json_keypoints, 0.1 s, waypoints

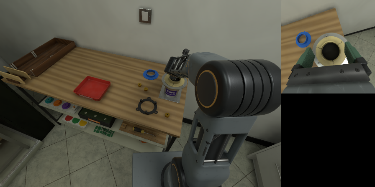R 563 -60 191, 63 -33 -70, -46 -89 0, 88. Base. Head -2 50. Camera 16 164 661, 64 -2 -77, -4 -100 0
{"arm": {"points": [487.2, -20.2, 275.1, 588.6, -12.1, 191.5, 538.2, -108.0, 191.3]}, "base": [0.0, 0.0, 0.000], "head": [-0.035, 0.873]}

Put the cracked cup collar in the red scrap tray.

{"arm": {"points": [495.3, -25.7, 246.3, 596.6, -17.6, 162.6, 546.3, -113.5, 162.5]}, "base": [0.6, 0.0, 0.000], "head": [-0.032, 0.873]}
